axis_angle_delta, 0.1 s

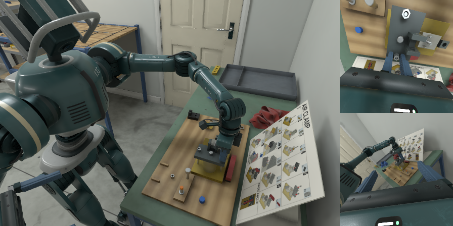R 293 -302 1149, 57 82 -7, 77 -57 -30, 110. L 569 111 968, 0 0 -100, 7 100 0, 19. Base. Camera 600 -424 1542, -33 73 -60, 92 39 -3

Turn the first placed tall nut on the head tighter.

left position: -0.3 0.0 3.1; rotation: -0.03 -0.05 1.00 0.7
base: 0.0 0.0 0.0
